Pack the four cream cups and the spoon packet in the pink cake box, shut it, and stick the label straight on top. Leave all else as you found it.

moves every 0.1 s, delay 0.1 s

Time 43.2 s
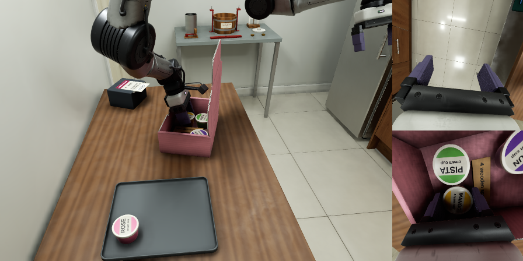C535 R492632454532595495482500402057e463542390 L636569450518589459402515491094e559546510

hold
hold
hold
hold
R500481500
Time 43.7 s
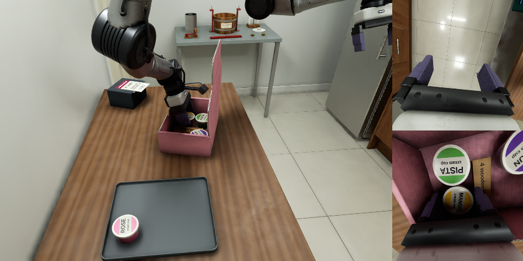C535 R492632454532595494482500402066e463542391 L636569450518589459402515491094e559546510

R500462499e487494482
R498450497500501500500e483492477
R497449492500502500509e482490477
R493459477499506499500e480487472
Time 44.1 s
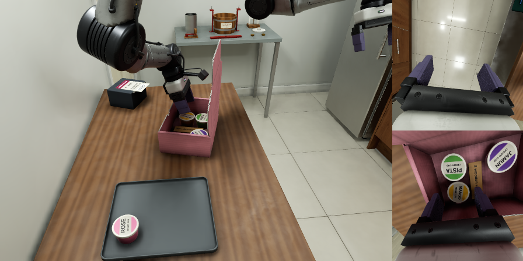C535 R492617453532595494481501402066e459540385 L636569450518589459402515491094e559545510

R488474460499510499500e480484465
R485489448499512499500e481483462
R484498445499513498500e483482462
R484502445498514498500e486481464
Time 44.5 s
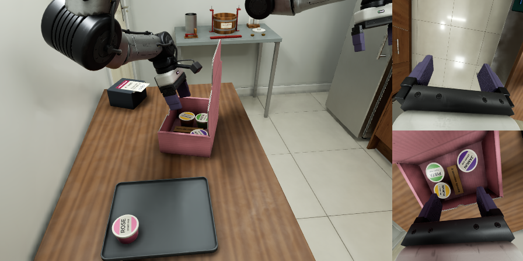C535 R487607437531594489467500405075e451534371 L636569450518589459402515491094e559545510

R484503445498514498500e488480466
R484504445499513499500e490478467
R484504445499513499500e491478468
R483504445499513499500e493478470
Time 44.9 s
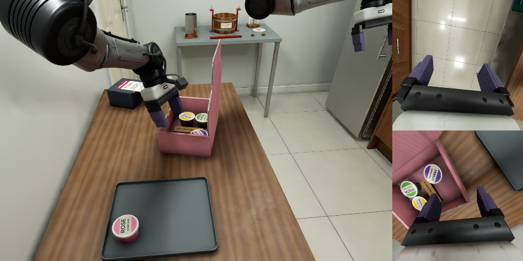C535 R480609414530593481450499414075e445526357 L636569450518589459402515491094e559545510

R483505447499513498500e495479471
R484506446499512498500
R484507446498512499500
R483507446498512499500
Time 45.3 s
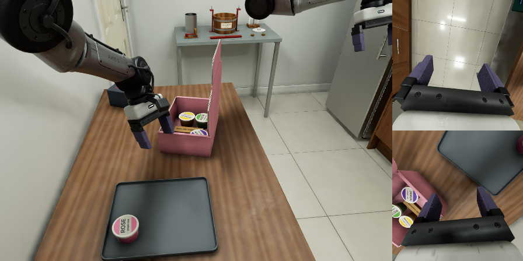C535 R473611391529592475435500424075e443516344 L636569450518589459402515491094e559546510

R483508446499511499500
R484508446499511499500e503482479
R484508446499511499500e505484480
R484509447499511499500
